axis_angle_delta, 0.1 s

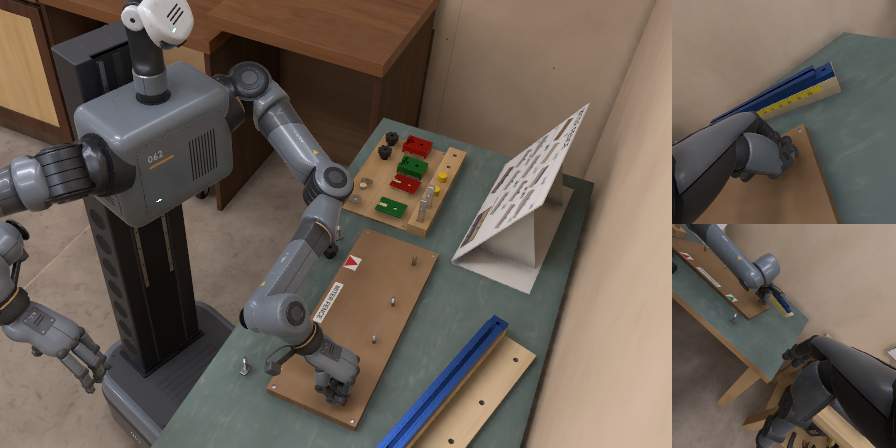R 334 -420 184, 0 0 -100, 91 42 0, 96, tips 17 -13 122, 29 106 123, 6 107 125, -18 107 121. L 632 -69 9, 4 2 -100, -87 -50 -4, 0, tips 38 -63 102, 25 -43 65, 6 -40 64, -13 -37 59. Camera 1068 -647 1179, -45 55 -70, 74 67 6

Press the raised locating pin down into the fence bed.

right position: 0.4 0.0 -0.1; rotation: -0.07 0.99 0.09 0.3; thumb: 0.0 0.0 0.0; index: 0.0 0.0 0.0; middle: 0.0 0.0 0.0; ring: 0.0 0.0 0.0
left position: 0.0 0.2 -1.4; rotation: -0.43 0.90 0.10 2.2; thumb: 0.0 -0.1 -0.1; index: 0.0 0.1 0.0; middle: 0.0 -0.2 0.3; ring: 0.0 0.0 0.0
